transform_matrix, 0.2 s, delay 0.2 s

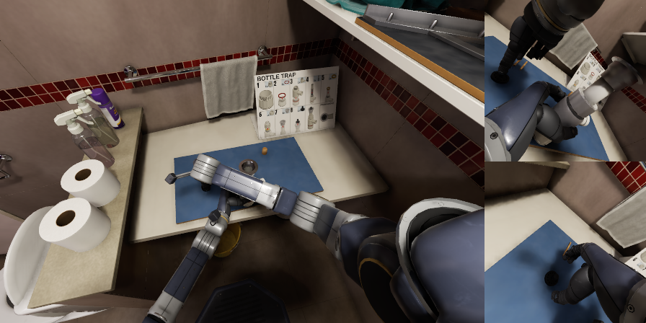R 541 27 881, 0 0 -100, 100 8 0, 70, tips 15 4 124, 23 89 126, 6 90 126, -9 40 66, -21 39 59. L 452 -124 896, 25 -96 -14, -97 -25 0, 51, tips 15 -10 124, 23 -75 125, 6 -76 124, -10 -43 56, -22 -42 51. Base. Head -14 52. Camera 106 -18 1520, 60 -15 -79, -24 -97 0
right matrix: -0.084 0.996 -0.004 0.541 0.996 0.084 -0.003 0.027 -0.002 -0.004 -1.000 0.881; gripper: 0.070; thumb: 0.015 0.004 0.124; index: 0.023 0.089 0.126; middle: 0.006 0.090 0.126; ring: -0.009 0.040 0.066; little: -0.021 0.039 0.059
left matrix: 0.038 -0.967 0.251 0.452 -0.133 -0.253 -0.958 -0.124 0.990 0.004 -0.138 0.896; gripper: 0.051; thumb: 0.015 -0.010 0.124; index: 0.023 -0.075 0.125; middle: 0.006 -0.076 0.124; ring: -0.010 -0.043 0.056; little: -0.022 -0.042 0.051
base: 0.000 0.000 0.000
head: -0.246 0.908

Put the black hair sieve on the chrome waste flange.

right matrix: -0.078 0.997 -0.006 0.542 0.997 0.078 -0.004 0.027 -0.003 -0.006 -1.000 0.876; gripper: 0.062; thumb: 0.015 0.012 0.124; index: 0.023 0.083 0.125; middle: 0.006 0.083 0.126; little: -0.021 0.039 0.060
left matrix: 0.038 -0.967 0.250 0.452 -0.134 -0.253 -0.958 -0.124 0.990 0.002 -0.139 0.896; gripper: 0.036; thumb: 0.016 -0.048 0.115; index: 0.022 -0.056 0.121; middle: 0.006 -0.058 0.118; ring: -0.010 -0.043 0.055
head: -0.243 0.908
